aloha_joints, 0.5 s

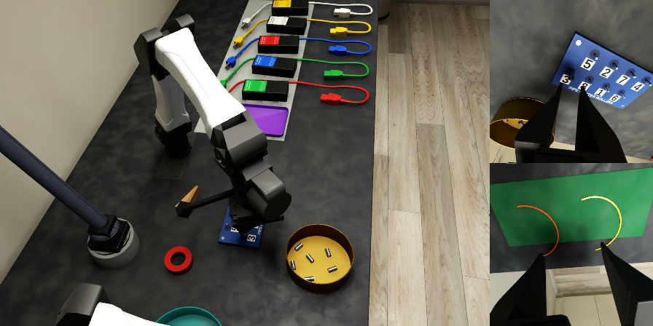R joints 1 24 76 80 90 -3, 395 -297 119, 0 1 -100, -6 100 1, 75. L joints 46 17 98 63 97 57, 278 52 61, 11 6 -99, -20 98 4, 24. Camera 422 -390 788, -17 63 -75, 98 16 -9
[0.803, 0.297, 1.706, 1.105, 1.696, 1.001, 0.32, 0.011, 0.412, 1.331, 1.393, 1.563, -0.048, 1.00]

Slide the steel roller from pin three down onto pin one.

[0.775, 0.314, 1.819, 0.968, 1.631, 0.980, 0.32, 0.011, 0.412, 1.331, 1.393, 1.563, -0.048, 1.00]
